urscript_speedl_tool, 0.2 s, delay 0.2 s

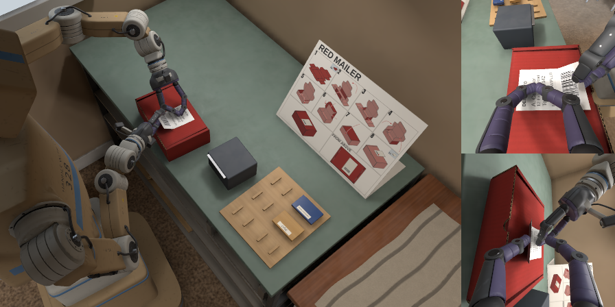R -227 1114 839, 35 36 87, 38 -90 22, 24, tips 0 -21 147, 0 19 147. L -175 1137 879, 37 71 -60, -86 1 -51, 0, tips 0 2 144, 0 -7 145. Base. Camera 1985, 0 84 53, 100 0 0

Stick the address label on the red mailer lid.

speedl(in_tool([0.028, -0.022, -0.043, 0.00, 0.00, 0.00]), a=5) # right
rq_move(234) # right
set_thumb([0.000, 0.007, -0.006]) # right
set_index([0.000, 0.000, 0.000]) # right
speedl(in_tool([0.000, 0.000, 0.000, 0.00, 0.00, 0.00]), a=5) # left
rq_move(255) # left
set_thumb([0.000, -0.002, 0.006]) # left
set_index([0.000, 0.000, 0.006]) # left
set_base([0.000, 0.000, 0.00])
